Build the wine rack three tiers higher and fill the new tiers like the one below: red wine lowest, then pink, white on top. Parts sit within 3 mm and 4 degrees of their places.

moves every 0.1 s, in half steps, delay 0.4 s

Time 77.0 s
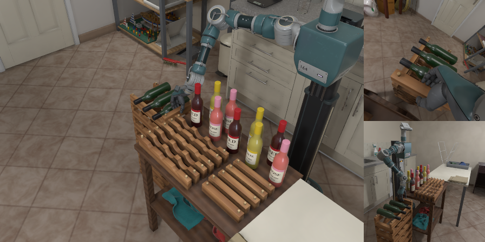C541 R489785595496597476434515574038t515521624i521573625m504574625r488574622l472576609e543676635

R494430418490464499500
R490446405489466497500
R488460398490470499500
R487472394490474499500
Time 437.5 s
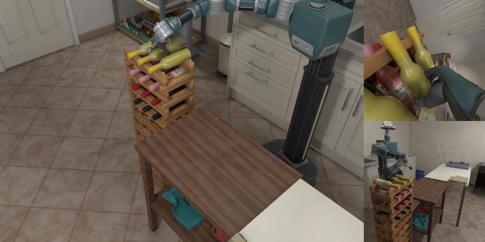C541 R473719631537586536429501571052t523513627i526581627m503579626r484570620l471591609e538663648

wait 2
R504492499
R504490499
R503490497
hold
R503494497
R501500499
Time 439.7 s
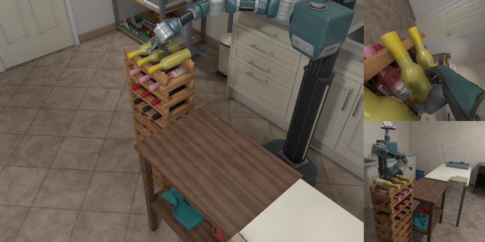C541 R472720631536586536429500571073t518506624i526594626m503594627r483591622l473587610e538663648

Ri499500500
hold
hold
R504476499t497497501i500504500m500504500r500504500l500503499
R507454499
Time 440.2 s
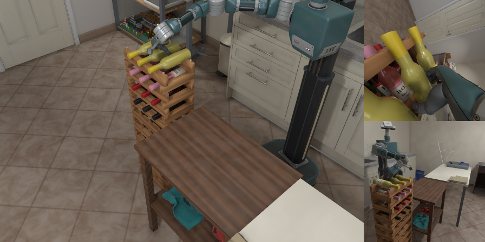C541 R472720631536586536429500571068t518505624i522588626m504588625r487589622l472591609e538664648

R506434500l500503499e501464496
R504422501e503462494
R504408501e504462496
R508404500501502499500e504464490
R518406496501506496500e506462483
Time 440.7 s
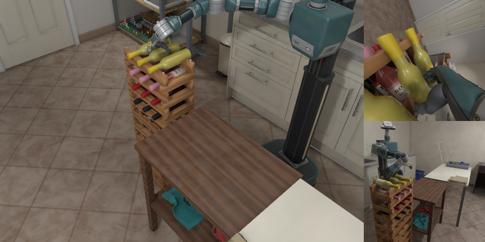C541 R472716631536586536429500571074t515503624i521591626m504591625r488592622l472593608e538662648

R530418487503508494500e510448476
R542446477504508493500e515436470
R549470473506510494500e517440469
R535486482e508466477
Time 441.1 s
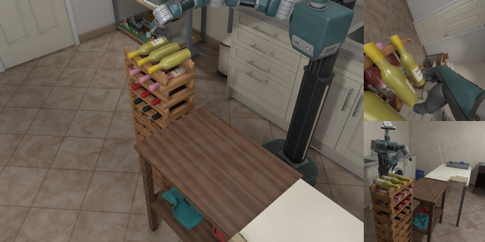C541 R473697631537586536430500571075t515502625i521592626m504592625r487593622l472594607e539653648

R508494494e504490487
R479500510497494503500
R460500520496488507500
R463494520496488507500
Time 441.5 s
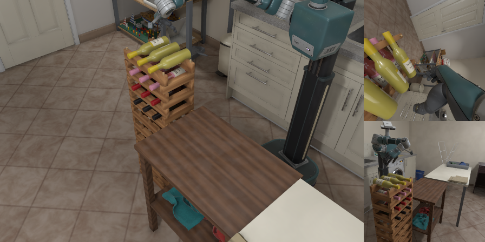C541 R481685627543583536434501575075t515502625i521592626m504592625r487593622l472594607e542640644

R476490513497492506500
R490492504
R500496500
hold
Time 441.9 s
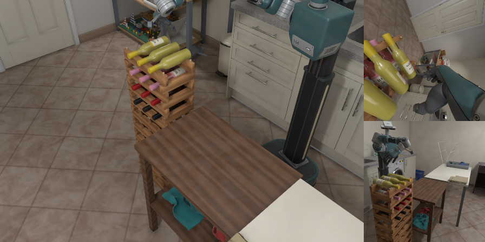C541 R477684629540584536432501573075t515502625i521592626m504592625r487593622l472594607e542638643

R504498501499500501500
hold
hold
hold
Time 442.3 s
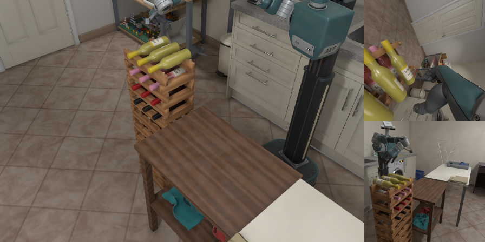C541 R473683630537586536429500571075t515502625i521592626m504592625r487593622l472594607e542639643

hold
hold
hold
hold
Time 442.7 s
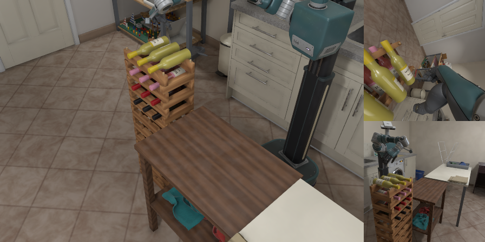C541 R473683631536586536429500571075t515502625i521592626m504592625r487593622l472594607e542639644

hold
hold
hold
hold
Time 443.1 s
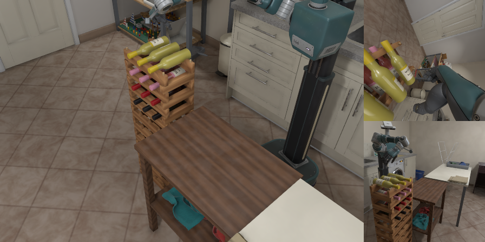C541 R473683631536586536429500571075t515502625i521592626m504592625r487593622l472594607e542639644

hold
hold
hold
hold
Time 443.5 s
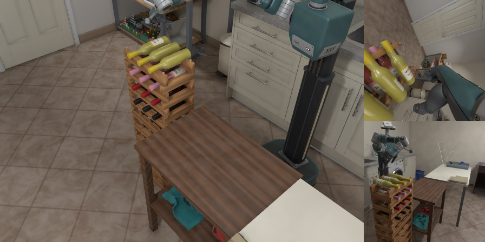C541 R473683631536586536429500571075t515502625i521592626m504592625r487593622l472594607e542639644

done
